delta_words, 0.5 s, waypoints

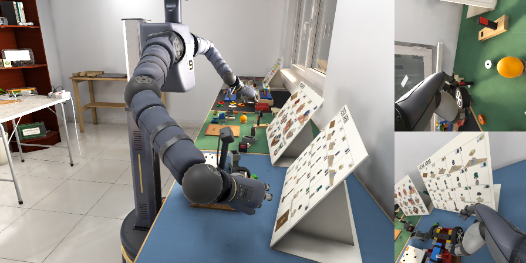R 116 348 590, 2 44 90, 95 26 -15, 69, tips 15 4 124, 24 88 126, 6 88 125, -10 40 66, -22 39 59. L 317 376 1578, 22 77 60, -94 0 35, 32, tips 16 -15 124, 15 -78 125, 6 -45 63, -10 -43 56, -22 -42 50. Base. Camera 1216, 0 33 94, 100 0 0

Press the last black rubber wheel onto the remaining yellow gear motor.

R right 0 tipaway 0 open 1t500499500i500500500m500500500r500500500l500500499 L right 1 up 86 near 6 tipnear 20 ccw 6 tipleft 6 close 15t502466491i504535490m500500500r500500500l501501501 B500500500
